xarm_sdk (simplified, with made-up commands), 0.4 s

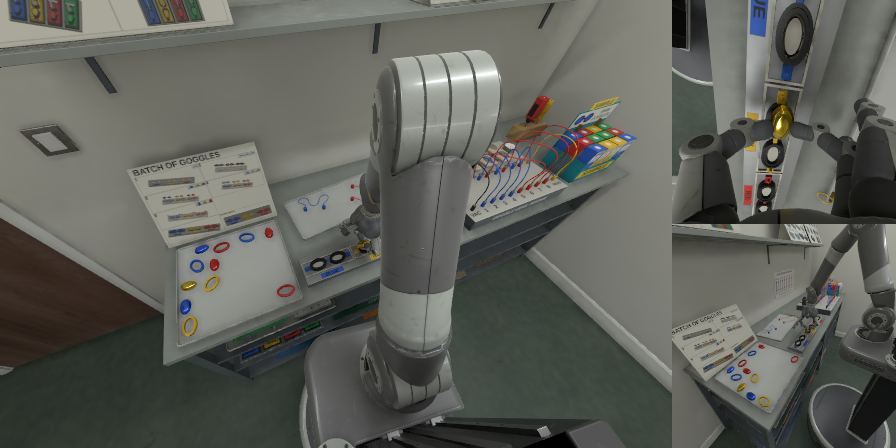R 460 -72 883, 7 2 -100, 96 28 7, 19, tips 0 -25 158, 30 99 175, 0 17 161, -30 95 176. Base. Camera 14 138 1593, 61 -15 -78, -24 -97 0
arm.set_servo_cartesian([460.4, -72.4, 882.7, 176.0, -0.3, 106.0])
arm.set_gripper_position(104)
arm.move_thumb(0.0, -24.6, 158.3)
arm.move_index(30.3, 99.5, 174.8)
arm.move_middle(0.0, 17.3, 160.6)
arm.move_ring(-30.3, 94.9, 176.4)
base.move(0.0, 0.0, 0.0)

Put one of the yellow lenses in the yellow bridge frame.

arm.set_servo_cartesian([459.8, -81.8, 873.5, 176.1, -0.1, 105.8])
arm.set_gripper_position(24)
arm.move_thumb(0.0, -19.0, 155.8)
arm.move_index(30.3, 99.2, 175.0)
arm.move_middle(0.0, 8.5, 155.8)
arm.move_ring(-30.3, 94.8, 176.5)
